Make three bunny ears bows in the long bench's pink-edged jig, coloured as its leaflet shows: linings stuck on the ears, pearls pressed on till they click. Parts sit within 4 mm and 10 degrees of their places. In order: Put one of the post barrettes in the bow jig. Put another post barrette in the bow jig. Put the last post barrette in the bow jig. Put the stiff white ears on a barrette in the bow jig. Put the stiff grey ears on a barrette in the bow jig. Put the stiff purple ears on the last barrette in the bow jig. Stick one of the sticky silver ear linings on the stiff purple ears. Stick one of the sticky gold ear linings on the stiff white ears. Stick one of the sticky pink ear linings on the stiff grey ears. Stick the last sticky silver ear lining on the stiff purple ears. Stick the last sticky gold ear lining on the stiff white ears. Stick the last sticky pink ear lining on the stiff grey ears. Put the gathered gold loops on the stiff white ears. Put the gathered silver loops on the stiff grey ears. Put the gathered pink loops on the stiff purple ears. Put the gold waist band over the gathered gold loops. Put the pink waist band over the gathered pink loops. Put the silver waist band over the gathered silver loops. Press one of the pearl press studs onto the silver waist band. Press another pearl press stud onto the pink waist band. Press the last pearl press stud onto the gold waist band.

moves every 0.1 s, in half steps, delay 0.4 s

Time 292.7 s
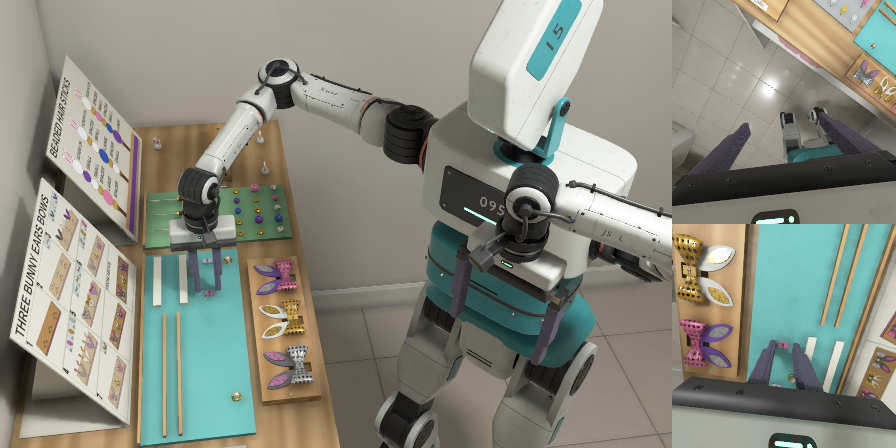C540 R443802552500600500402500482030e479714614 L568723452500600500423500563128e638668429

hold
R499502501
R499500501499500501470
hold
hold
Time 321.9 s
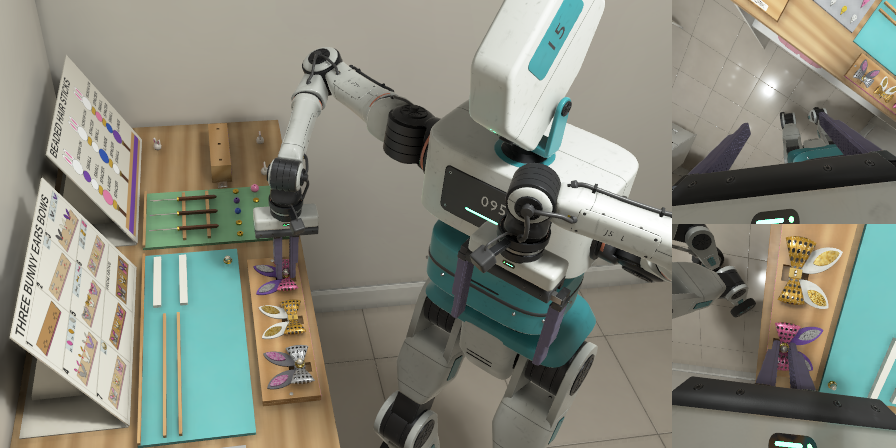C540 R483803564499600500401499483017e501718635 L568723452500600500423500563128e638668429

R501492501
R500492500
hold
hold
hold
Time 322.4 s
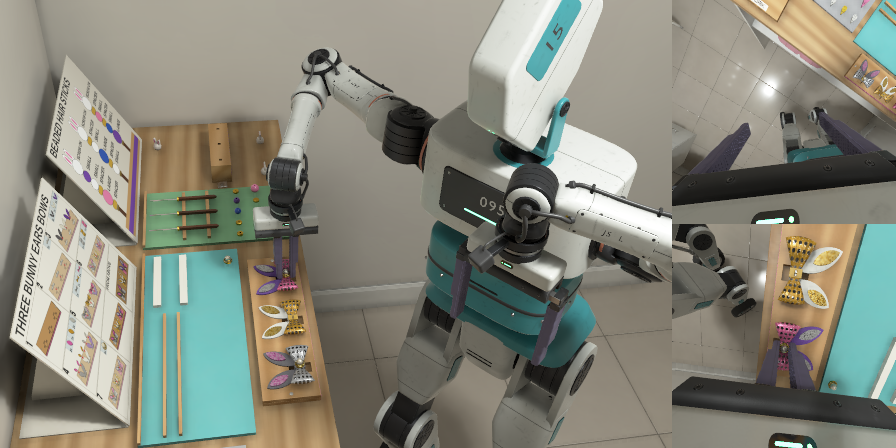C540 R483802564500600500401500483017e501718635 L567723452500600500423500563128e638668429

R500504500
R500508500500500500512
hold
hold
R500500500
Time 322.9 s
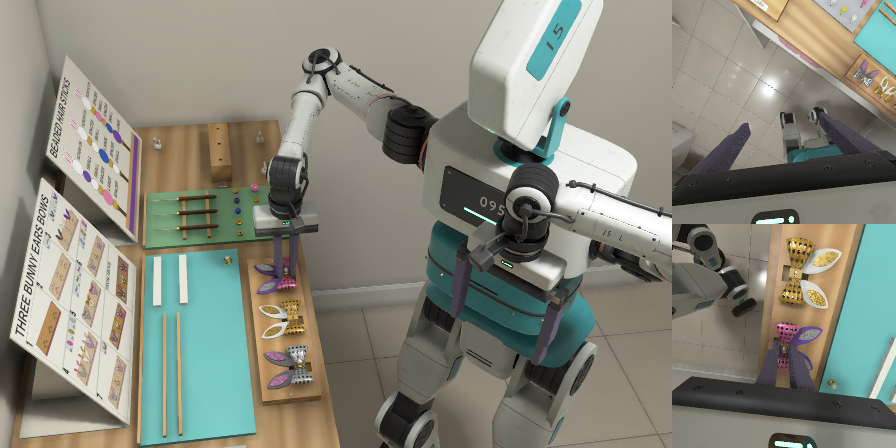C540 R483802564500600500401500483017e501718635 L568723452500600500423500563128e638668429

hold
hold
R496480502
R487462505
R455470518500500500503e513508507
R420490534e509506505
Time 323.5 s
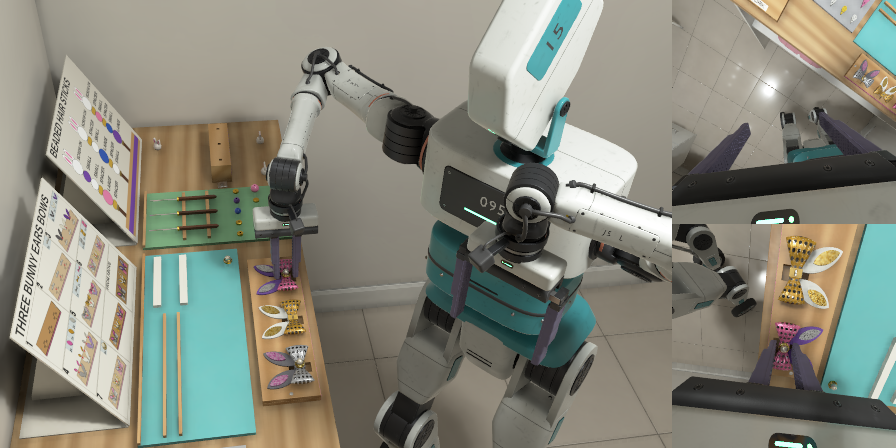C540 R483802564500600500401500483029e501718635 L568723452500600500423500563128e638668429

R405500542e500504500
R405502542e490504493
R412500537
R423504531
R445512522
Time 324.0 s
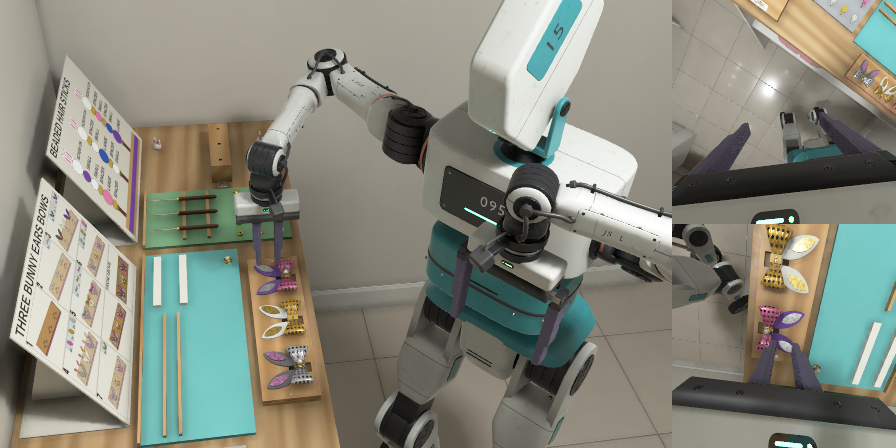C540 R471797569500600500401500483031e503719636 L568723452500600500423500563128e638668429

R466518515
R485516507
R496512502
hold
R500502500
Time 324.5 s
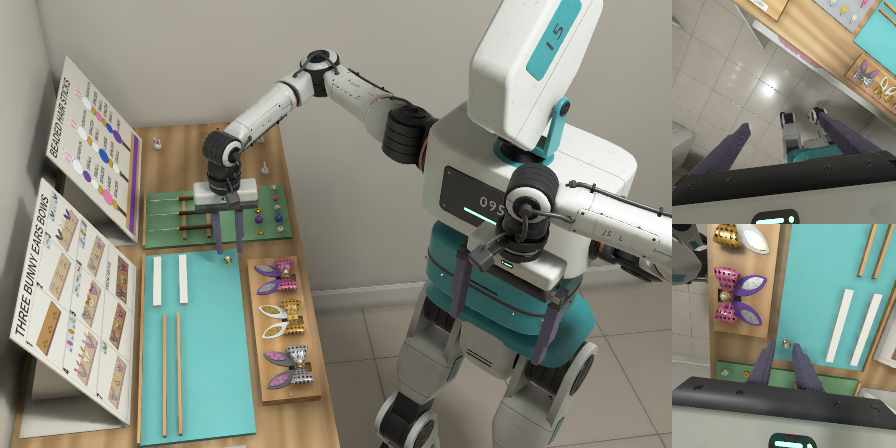C540 R451799578501600500401501483032e499718634 L567723452500600500423500563128e638668429

hold
hold
R503514500
R504528501
R501530501
R500524500e497506497
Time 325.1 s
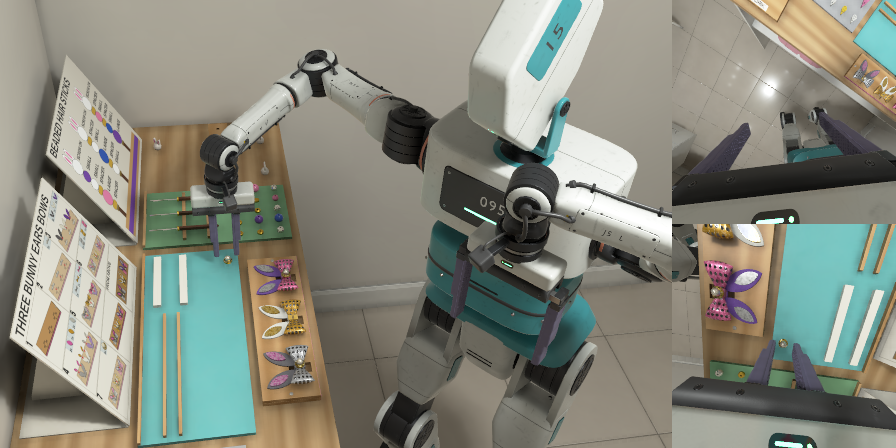C540 R450801578500600500401500483032e498718633 L568723452500600500423500563128e638668429

hold
hold
R500500500
R500500500500500500468
hold
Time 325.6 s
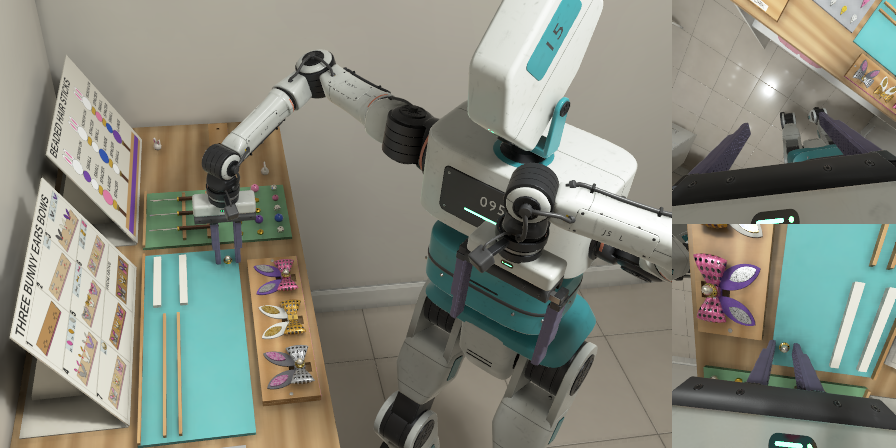C540 R450807578500600500401500483032e497718633 L568723452500600500423500563128e638668429

hold
hold
hold
hold
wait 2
R500482500
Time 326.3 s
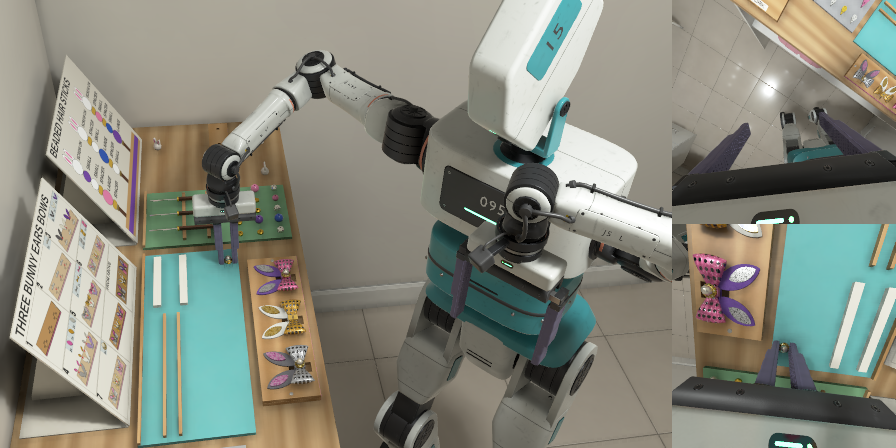C540 R450807578500600500401500483018e498718633 L568723452500600500423500563128e638668429

R504462496
R518450478
R534448461
R550466442
R559488432e476500482
R562500426e468500478
R562500426e461496468
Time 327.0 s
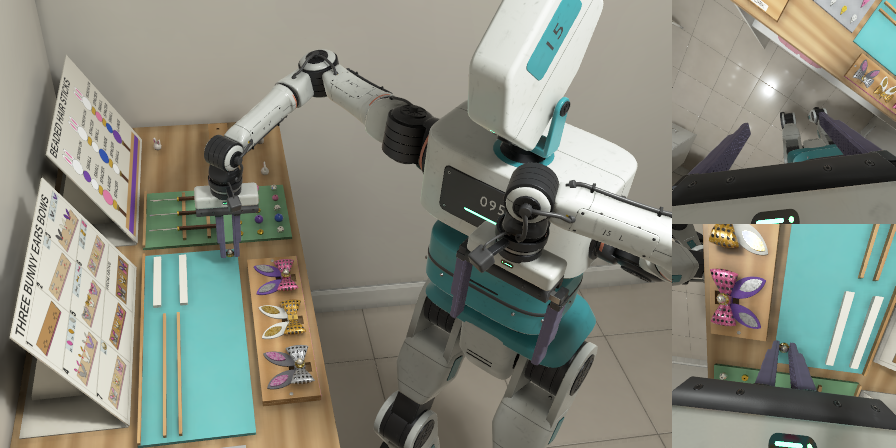C540 R453798575500600500401500483018e499718634 L568723452500600500423500563128e638668429

R563500425
R562500426
R563502428
R561500428
R555502437
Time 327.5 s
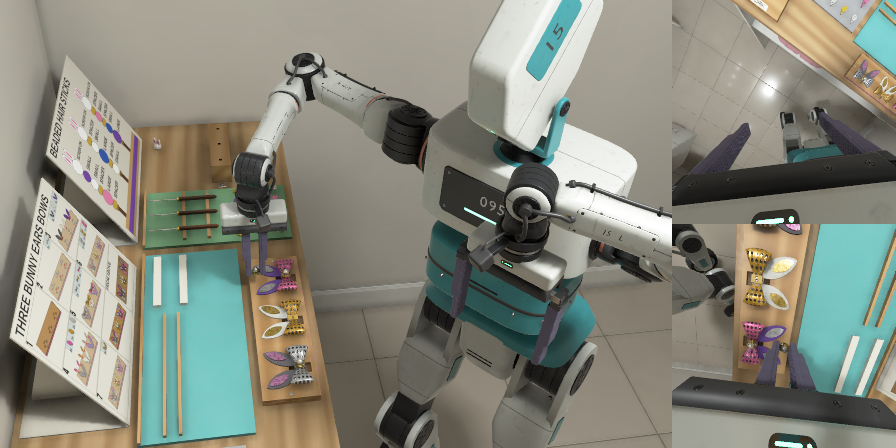C540 R469795556500600501401500483018e491717628 L568723452500600500423500563128e638668429

R545506447
R532512464
R517516480
R505514491
R501510499
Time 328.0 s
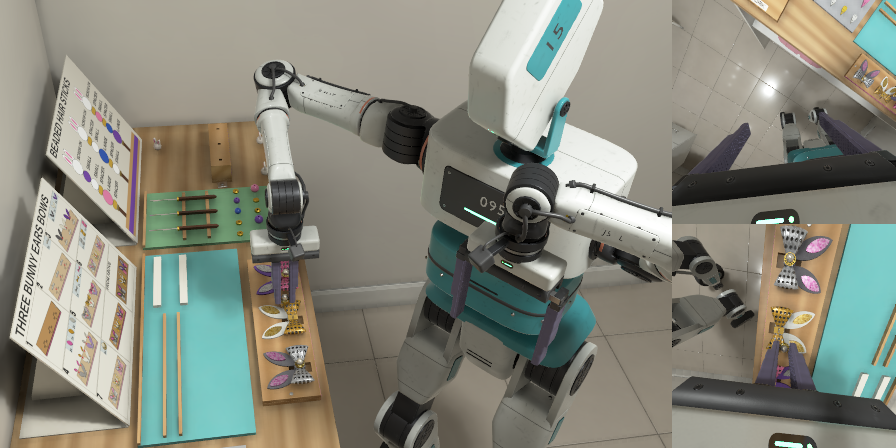C540 R485796537500600501401500483018e477713611 L568723452500600500423500563128e638668429

R500506500
hold
hold
hold
R500504500
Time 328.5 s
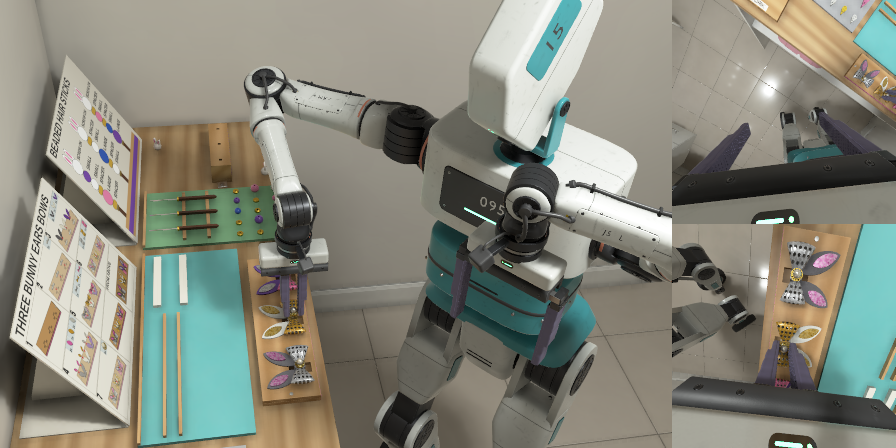C540 R489799533500600500401500483018e472713604 L568723452500600500423500563128e638668429

R499510501
R499514501
R500512500
R500508500
hold
hold
